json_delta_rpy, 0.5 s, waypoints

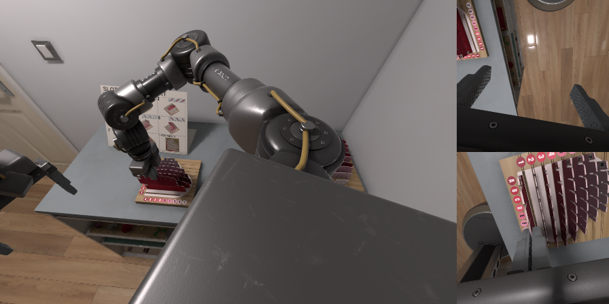R 487 -311 156, -1 -1 -100, 33 -94 0, 1. L 455 -55 393, 0 0 -100, 0 100 0, 110. Base. Head -66 49. Camera 84 -70 730, 27 -60 -75, -91 -41 0

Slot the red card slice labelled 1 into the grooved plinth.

{"right": {"position": {"x": 5.4, "y": 2.7, "z": -31.5}, "rotation": {"roll": -0.5, "pitch": 1.2, "yaw": 0.0}, "grip": 0.00}, "left": {"position": {"x": -0.9, "y": -1.1, "z": 0.3}}}
